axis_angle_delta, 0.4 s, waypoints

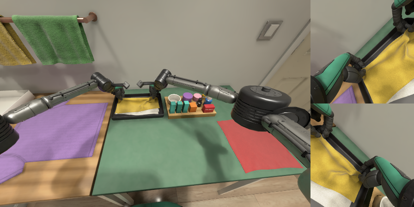R 678 -49 819, 0 1 -100, 98 18 0, 0, tips 17 45 121, 23 59 125, 5 56 124, -10 43 56, -22 42 51. L 680 152 814, 0 0 -100, -99 17 1, 0, tips 19 -50 120, 24 -61 126, 6 -52 123, -10 -43 56, -22 -42 51. Base. Head -5 36. Camera 149 -8 1282, 71 -7 -70, -9 -100 1

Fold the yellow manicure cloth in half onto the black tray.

right position: -0.7 0.0 0.5; thumb: 0.1 1.9 -0.9; index: -0.2 -1.4 -0.5; middle: 0.0 -1.1 -0.6; ring: 0.0 0.0 0.0; little: 0.1 -0.1 0.0
left position: -0.3 0.0 0.4; thumb: 0.0 -1.5 -0.7; index: -0.3 1.7 -0.6; middle: -0.1 0.8 -0.4; ring: 0.0 0.0 0.0; little: 0.1 0.0 0.1
base: 0.0 0.0 0.0
head: 0.0 -0.1
